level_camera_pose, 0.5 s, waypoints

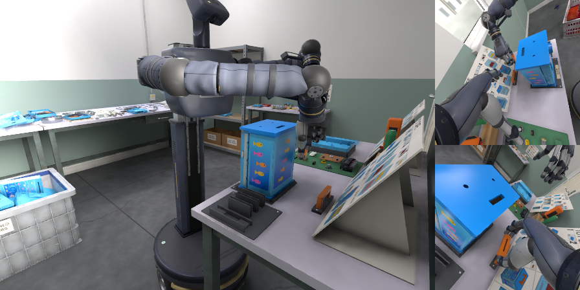R 248 209 610, 0 100 0, 48 0 88, 52, tips 15 13 124, 24 80 126, 6 81 125, -10 41 57, -22 41 52. L 341 93 861, 0 100 0, 16 0 99, 96, tips 15 32 110, 21 -126 111, 4 -127 111, -12 -127 108, -30 -122 87. Base. Camera 381, 0 30 96, 100 1 0
R562552403500600500548500588052t500500500i500500500m500500500r500500500l500500500 L585523465500600500516500599096t500500500i500500500m500500500r500500500l500500500 B500500500

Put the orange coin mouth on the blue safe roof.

R557531414500600499560501580038t502523496i499488499m500488497r499500500 Lm500500501
